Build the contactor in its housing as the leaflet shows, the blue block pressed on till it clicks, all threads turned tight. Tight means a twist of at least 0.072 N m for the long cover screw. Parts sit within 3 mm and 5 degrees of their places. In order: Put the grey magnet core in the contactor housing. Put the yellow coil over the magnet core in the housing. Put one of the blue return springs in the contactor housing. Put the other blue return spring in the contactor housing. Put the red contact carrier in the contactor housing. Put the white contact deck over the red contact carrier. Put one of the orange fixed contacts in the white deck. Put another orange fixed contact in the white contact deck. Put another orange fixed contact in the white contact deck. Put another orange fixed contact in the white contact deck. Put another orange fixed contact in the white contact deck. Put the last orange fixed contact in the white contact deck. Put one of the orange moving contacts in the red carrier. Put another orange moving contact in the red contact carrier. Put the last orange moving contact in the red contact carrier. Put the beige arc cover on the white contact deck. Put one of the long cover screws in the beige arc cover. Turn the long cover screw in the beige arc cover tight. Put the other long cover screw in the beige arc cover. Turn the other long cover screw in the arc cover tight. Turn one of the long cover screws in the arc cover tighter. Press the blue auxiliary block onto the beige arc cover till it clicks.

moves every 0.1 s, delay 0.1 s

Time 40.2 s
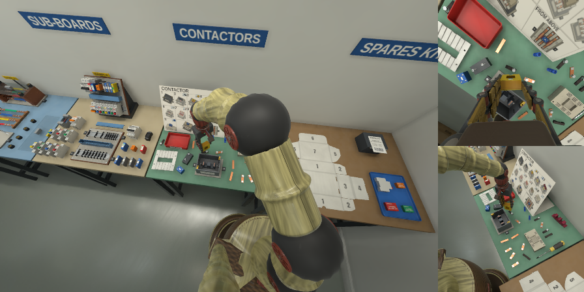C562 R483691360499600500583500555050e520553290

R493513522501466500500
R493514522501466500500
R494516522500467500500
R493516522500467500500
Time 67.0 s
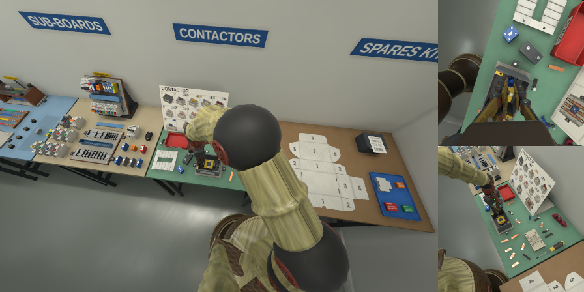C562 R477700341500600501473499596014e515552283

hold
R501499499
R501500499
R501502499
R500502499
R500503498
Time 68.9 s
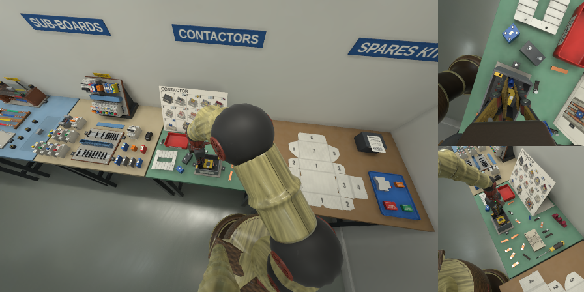C561 R475704343497600499472500596014e512555289

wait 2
R501513498
R500507498
R500500498
R500493498
R501488499
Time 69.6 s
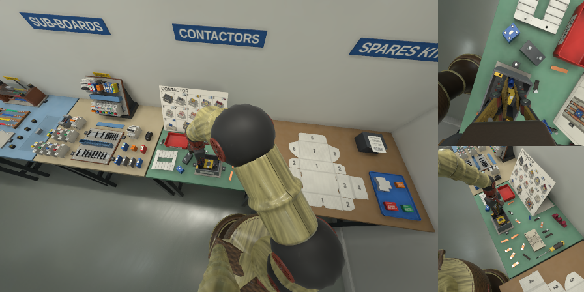C561 R477704342499600499473500596014e513554287

R502486498
R502489497
hold
hold
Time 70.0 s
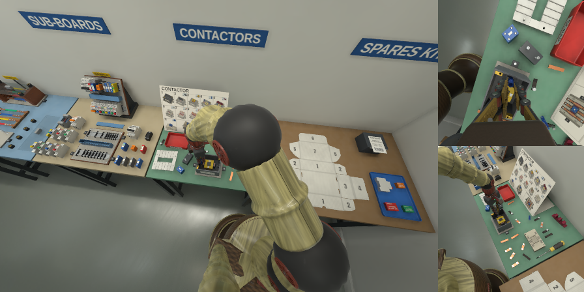C562 R477701341500600501473499596014e515551283

hold
hold
hold
hold
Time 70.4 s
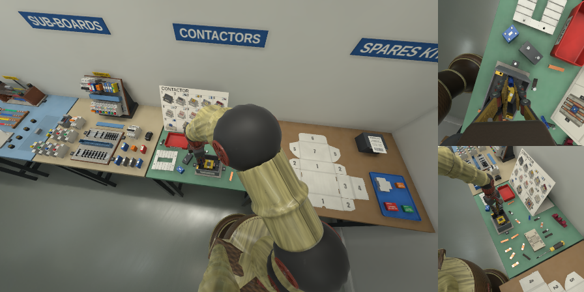C562 R477700341500600501473499596014e515551283

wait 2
R500499499
R500500499500500501500
R500501498
R501502498
R501503499
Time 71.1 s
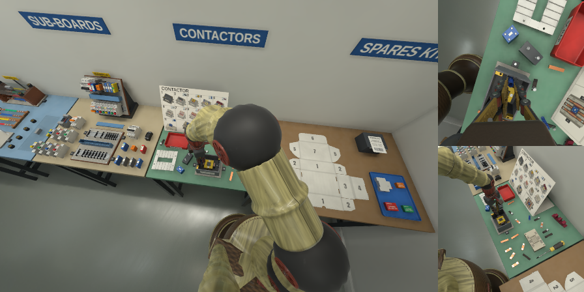C562 R477701341499600501473499596014e515552284

R501503499
hold
hold
hold
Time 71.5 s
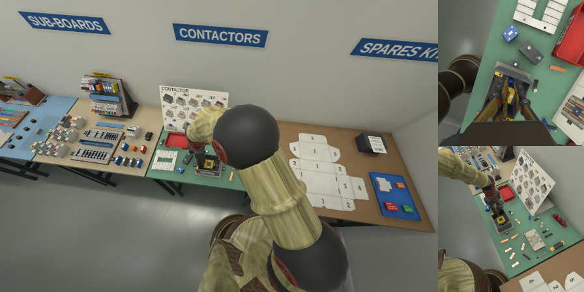C562 R477702341499600501473499596014e515552284

R500504499
R500509499
R500513499
R501514498
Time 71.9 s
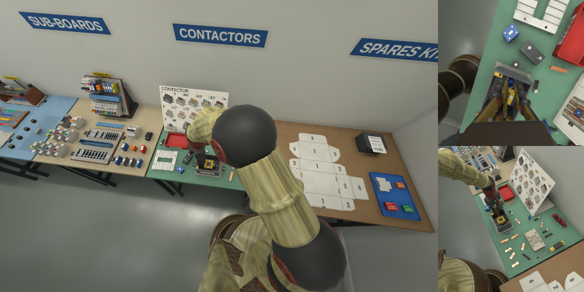C562 R477704341499600500473499596014e514554285

R501516498
R501518498
hold
hold
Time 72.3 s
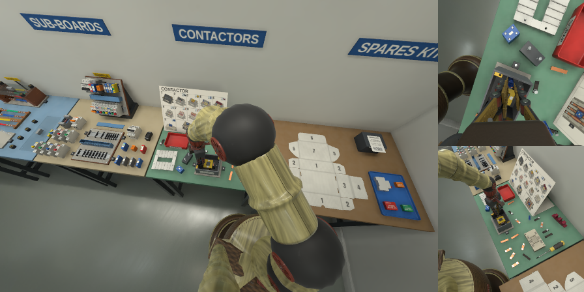C561 R476705343497600499472500596014e513555288

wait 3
R500512498
R500507498
R500499498
R501492498
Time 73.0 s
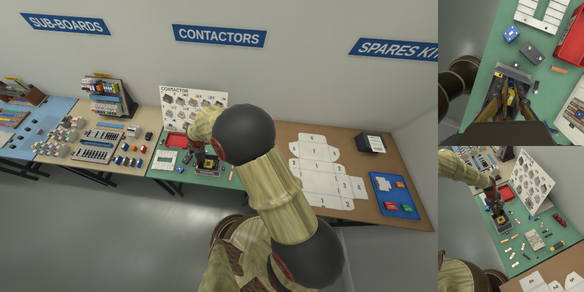C561 R476704343497600499473500596014e513555288

R501487498
R502486497
R502490497
R501495498
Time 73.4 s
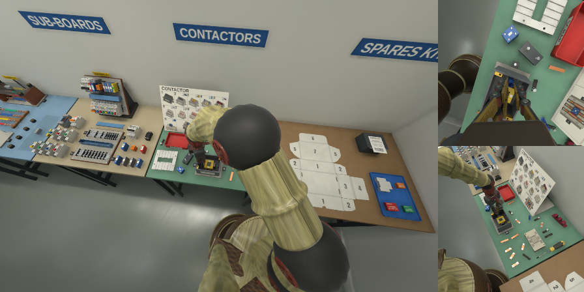C562 R477701341499600501473499596014e516552283

hold
hold
hold
hold
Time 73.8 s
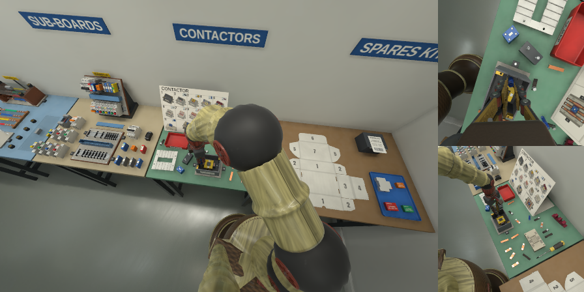C562 R477700341499600501473499596014e515551283

hold
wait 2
R500500499
R501501499
R501502499
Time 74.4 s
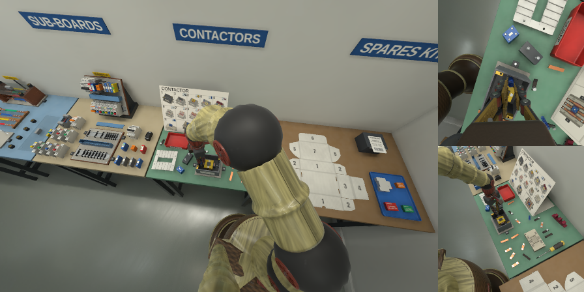C562 R477701341499600501473499596014e515551283

R501502499
R500502499
R500502499
R500501499
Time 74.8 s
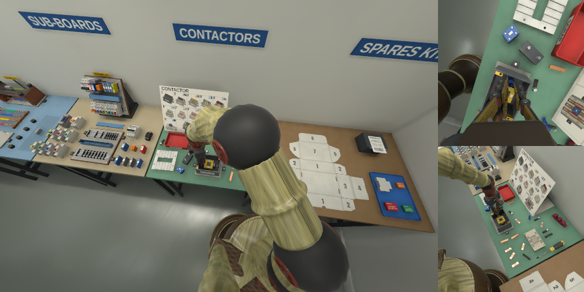C562 R477702341499600500473499596014e515552284

hold
hold
hold
R501504498
R501509498
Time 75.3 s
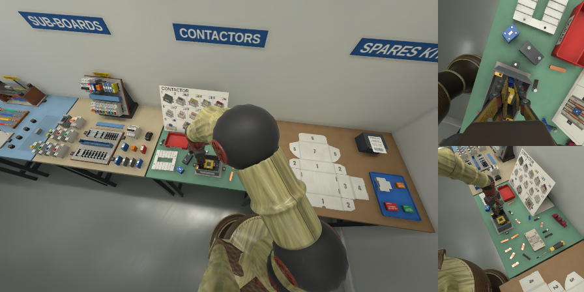C562 R477703341499600501473499596014e515553284

R501513498
R500514499
R500516499
R500518499
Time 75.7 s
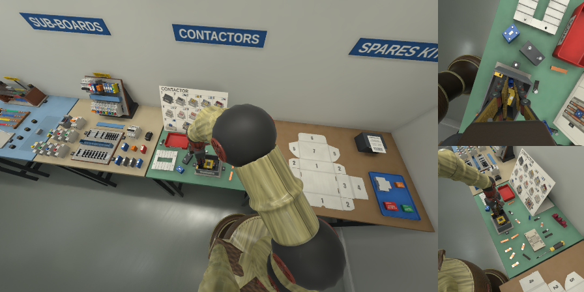C561 R476704343497600500473499596014e513554287

hold
hold
R500518498502501498500
hold
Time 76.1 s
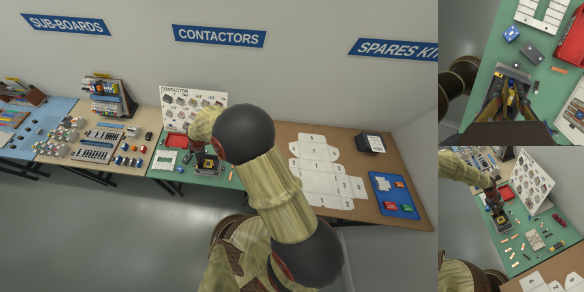C561 R476705343497600499472500596014e513555289

hold
R500512498
R500506498
R500499498
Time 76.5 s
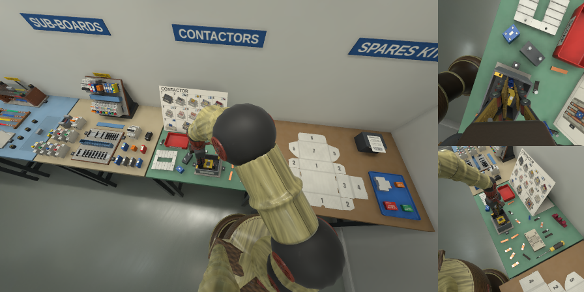C561 R476704343496600499472500596014e513555288

R500492498
R500487498
R502485497
hold
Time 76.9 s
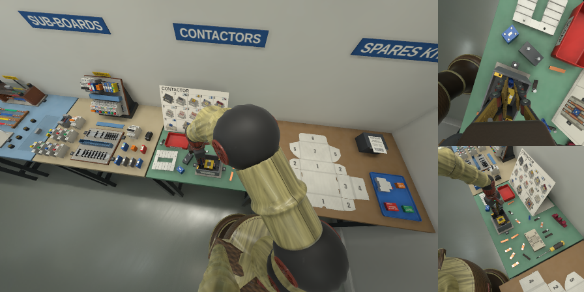C562 R477701341499600501473499596014e515552284

R501495499
hold
hold
hold
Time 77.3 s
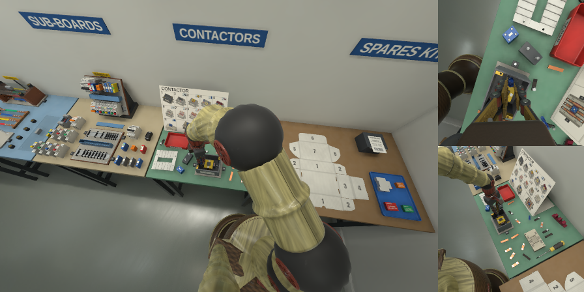C562 R477700341498600501473499596014e516551283

R501498498
hold
hold
hold
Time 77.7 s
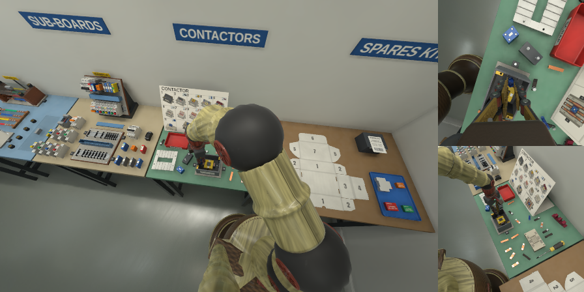C562 R477700341498600501473499596014e516551283

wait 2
R500500499
R500501498
R500502498
R500502499500500501500
R500503499
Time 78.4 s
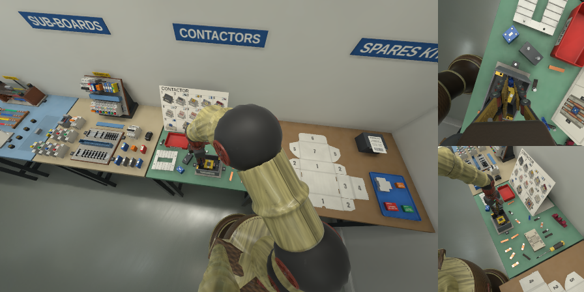C562 R477701341498600501473499596014e515552283

R501503499
Re494503507
hold
hold
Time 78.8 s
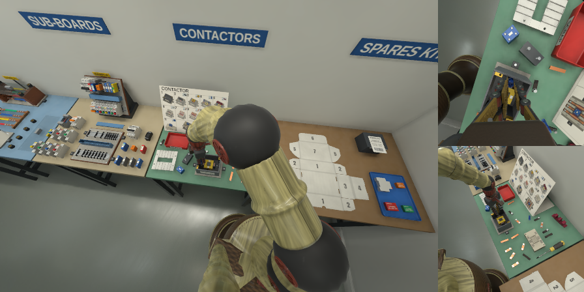C562 R477703341498600500473499596014e515552284

hold
hold
R500504499
R500509499
R500513498
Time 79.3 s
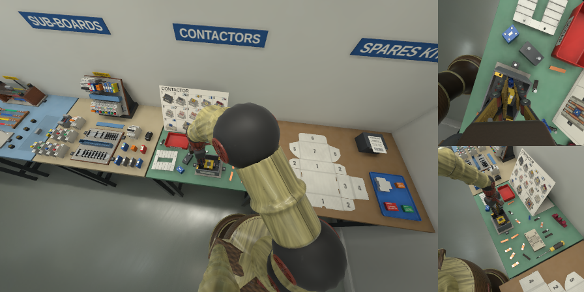C562 R477703341498600500473499596014e515553285

R500514499
R500517499
R500518499
hold
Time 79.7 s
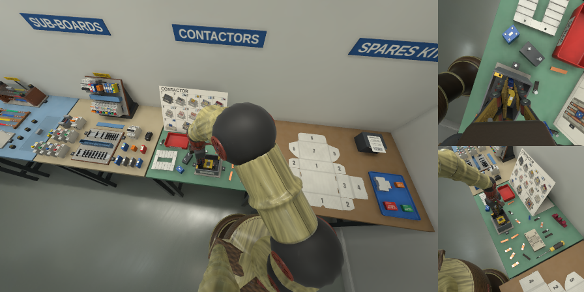C561 R475705343496600499473500596014e513555289

hold
hold
R500518498
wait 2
R500513498
R500507498
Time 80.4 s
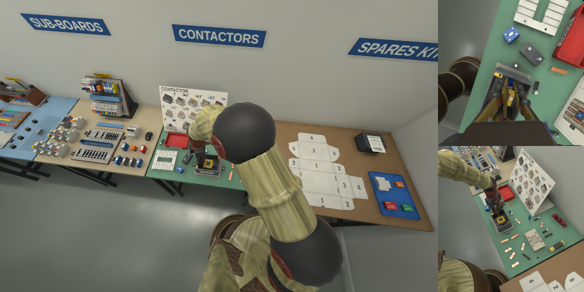C561 R475705343495600499472500596014e513555289

R500499498
R500492498
R500488498
R502485498
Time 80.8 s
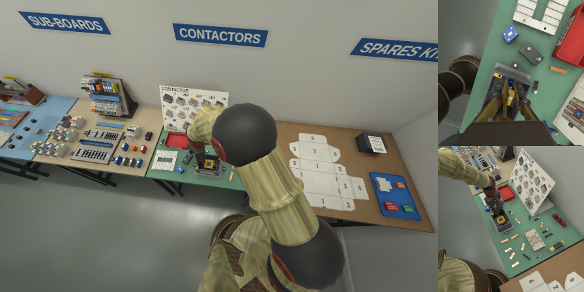C562 R477703341498600500473500596014e515553285

hold
R502495498
hold
hold
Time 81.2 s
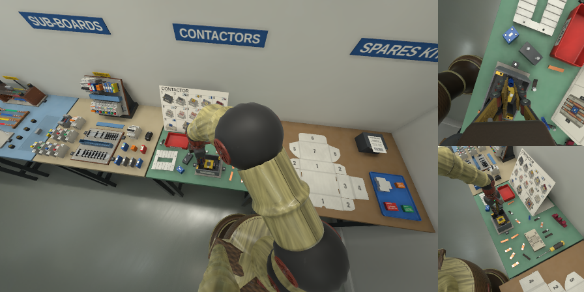C562 R477700341497600500473499596014e516551284

hold
hold
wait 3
R500499499
R500500498500500501500
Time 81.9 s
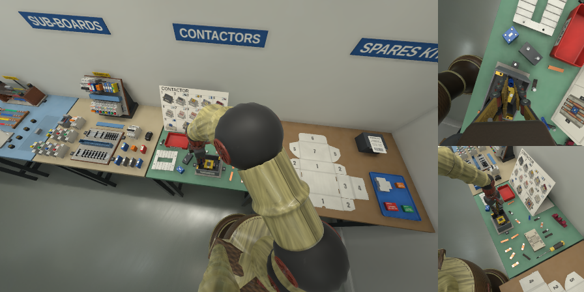C562 R477700341498600500473499596014e516551284

R500502498
R501502498
R501503499
R501503499
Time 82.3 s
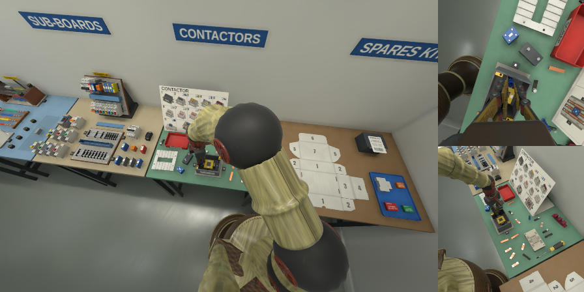C562 R477701341497600500473499596014e516551284

hold
hold
hold
R501504498
R501509499
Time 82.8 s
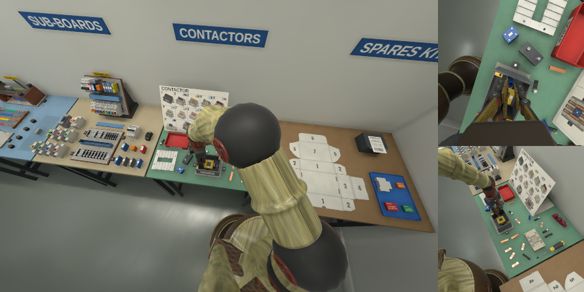C562 R477703341497600500473499596014e515552285

R501513499
R500514499
R500516499
R500517499
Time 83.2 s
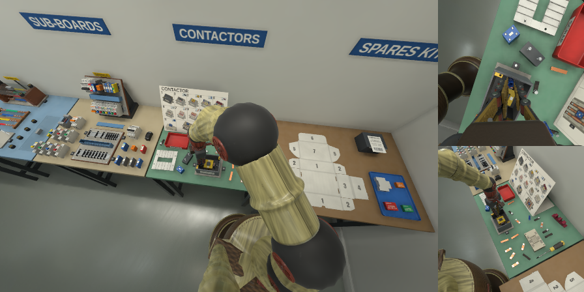C561 R476704342495600500473499596014e514554288

R500517499
hold
hold
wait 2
R500512499
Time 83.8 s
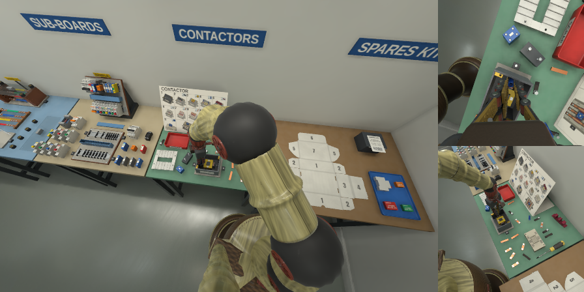C561 R476705343494600499472500596014e513555289

R500506499
R500499499
R500491499
R500487499
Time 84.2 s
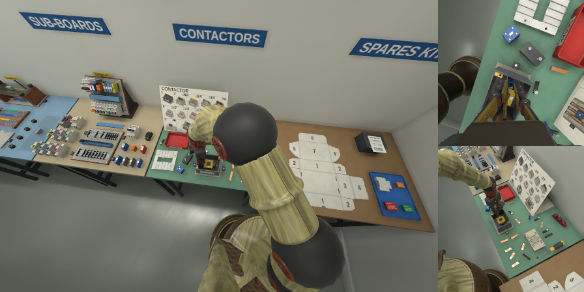C562 R477704342497600499473500596014e514554287

R501485497
R502490497
hold
hold
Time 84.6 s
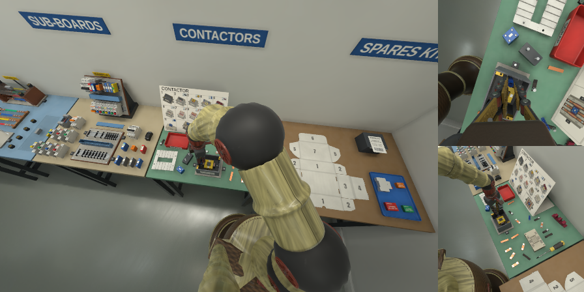C562 R477700341497600500473499596014e516551284

hold
R500498499
hold
hold
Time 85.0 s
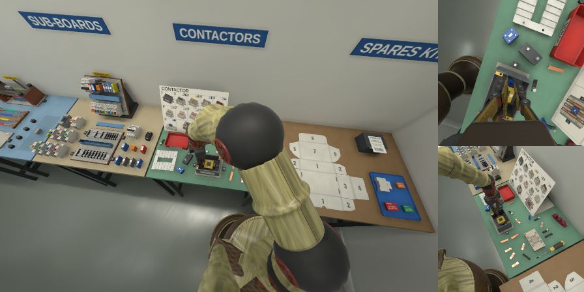C562 R477700341497600500473499596014e516551283

hold
hold
R502499499500500503500
R503500498500500505500
R504500498500500506500
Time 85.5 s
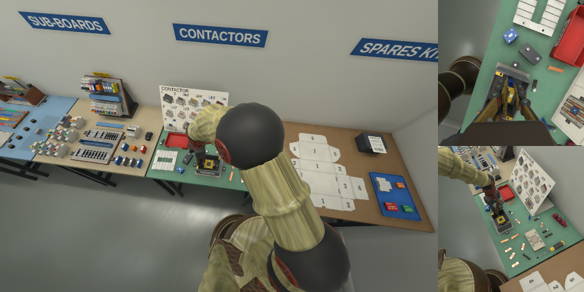C562 R477700341496600500473499596014e517551284

R504500498500500506500
R502500499
R501502499
R500503499
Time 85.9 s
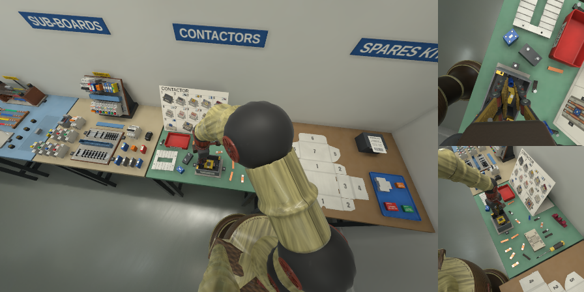C562 R478701341488599500473497596014e519550284

R500503498
hold
R501499498
hold
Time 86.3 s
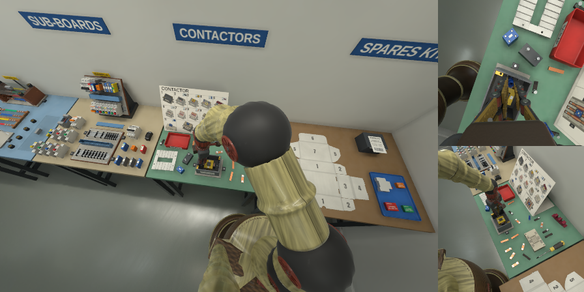C562 R478702341488599500473497596014e519551284

hold
hold
R501504499
R501510499
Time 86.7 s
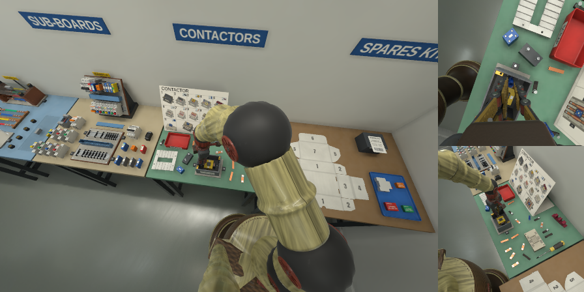C562 R478702341488599500473497596014e519551284

R500513498
R500512499
R500508499
R501505499
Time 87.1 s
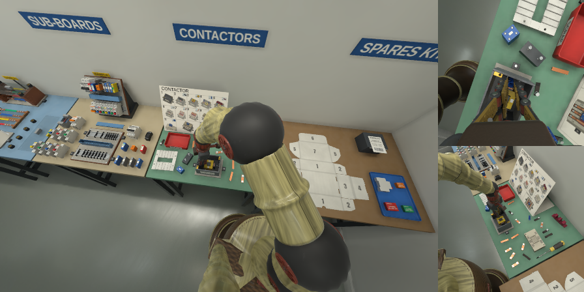C562 R478707341488599500473497596014e518554287

R501504498
hold
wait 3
R501498498
R501492498
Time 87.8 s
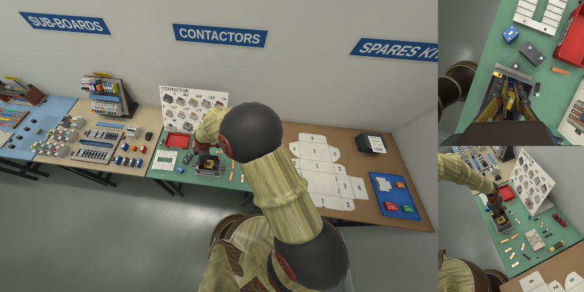C562 R478708342488599500473497596014e517555288

R501485498
R501477498
R501478498
R501486498
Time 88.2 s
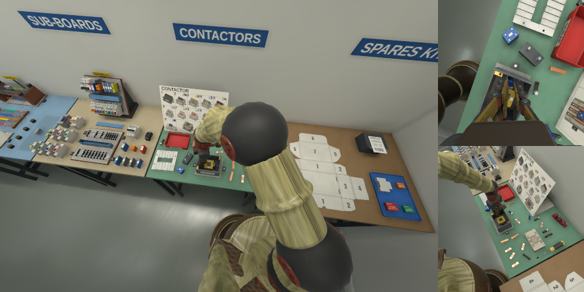C562 R479705341489599500473497596014e519552284

R500494499
hold
hold
hold
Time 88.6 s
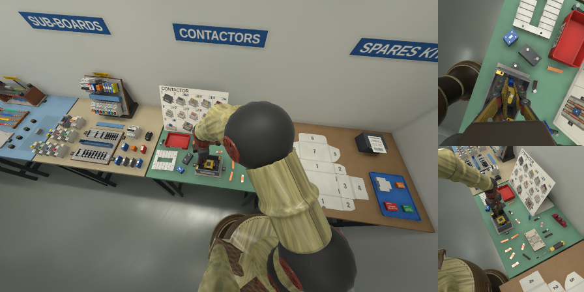C562 R478700341488599500473497596014e519550284

hold
hold
hold
hold
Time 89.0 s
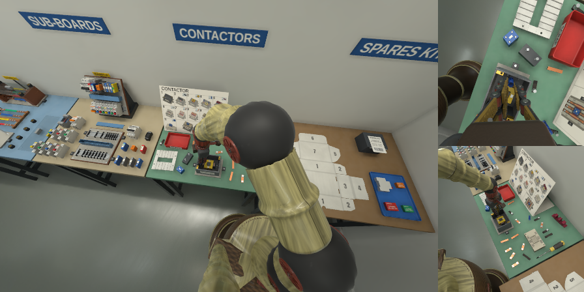C562 R478700341488599500473497596014e520550283

R500499499500500498500
R499499499500500496500
R498499499500500495500
R498499500500500495500
R499501500
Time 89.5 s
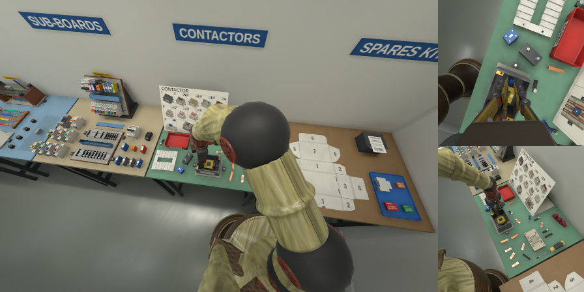C562 R478701341493600500473498596014e518551284

R500502499500500498500
R501503498
R501502498
hold
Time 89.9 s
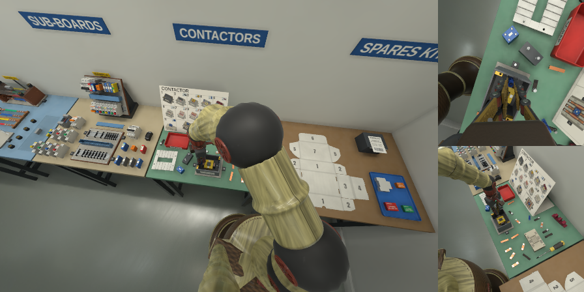C562 R478702341496600500473499596014e516552284

hold
hold
R502500499
R503501498
R503505498
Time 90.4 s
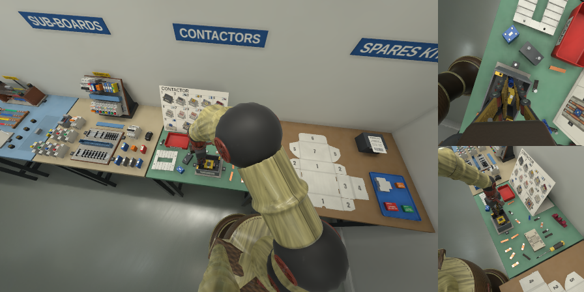C562 R478703341496600500473499596014e516552285

R501508498
R499509499
R498506499
R498504499
